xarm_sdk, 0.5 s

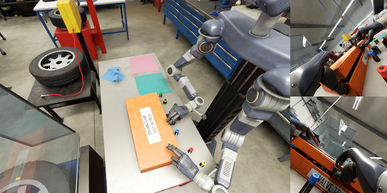R 369 62 94, 80 23 -56, 54 15 83, 19, tips 15 30 122, 22 64 123, 5 65 122, -10 43 56, -22 42 51. L 416 239 80, 36 -64 -68, -33 59 -73, 96, tips 14 11 122, 24 -105 124, 7 -106 125, -10 -40 66, -21 -39 59. Base. Camera 609 397 817, -16 -61 -77, -97 26 -1
right.set_servo_cartesian([369.0, 62.4, 94.1, 123.8, -0.3, 105.8])
right.set_gripper_position(168)
right.move_thumb(14.8, 30.2, 122.2)
right.move_index(22.1, 63.6, 123.4)
right.move_middle(5.0, 64.8, 122.2)
right.move_ring(-9.9, 42.5, 56.0)
right.move_little(-22.0, 41.7, 50.9)
left.set_servo_cartesian([415.6, 238.9, 80.2, -132.8, 0.1, -150.7])
left.set_gripper_position(850)
left.move_thumb(13.8, 10.9, 122.4)
left.move_index(24.2, -105.3, 124.5)
left.move_middle(6.7, -105.9, 125.5)
left.move_ring(-10.3, -40.1, 65.8)
left.move_little(-21.2, -38.9, 59.4)
base.move(0.0, 0.0, 0.0)

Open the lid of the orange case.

right.set_servo_cartesian([368.0, 67.9, 95.7, 125.1, -0.2, 106.5])
right.set_gripper_position(31)
right.move_thumb(18.2, 58.0, 111.2)
right.move_index(21.1, 49.6, 118.2)
right.move_middle(5.0, 50.2, 115.7)
right.move_ring(-10.0, 42.1, 56.5)
right.move_little(-21.7, 41.7, 50.9)
left.set_servo_cartesian([415.0, 231.8, 75.0, -131.9, -0.5, -150.9])
left.set_gripper_position(846)
left.move_thumb(23.4, 8.8, 123.2)
left.move_index(24.1, -105.3, 124.6)
left.move_middle(6.7, -105.8, 125.5)
left.move_ring(-10.4, -40.0, 65.6)
left.move_little(-20.8, -38.9, 59.5)
